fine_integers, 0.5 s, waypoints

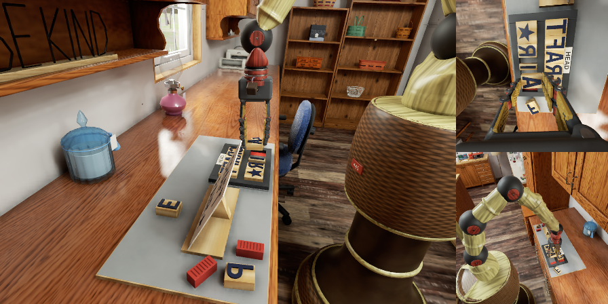R 522 -44 90, -7 3 -100, 97 -23 -8, 49. Camera 657 651 396, -7 -89 -45, -100 6 4
52228,-4396,8951,-24103,-19099,611,4880

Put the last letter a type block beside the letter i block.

51017,-4332,7561,-24189,-19013,755,3796
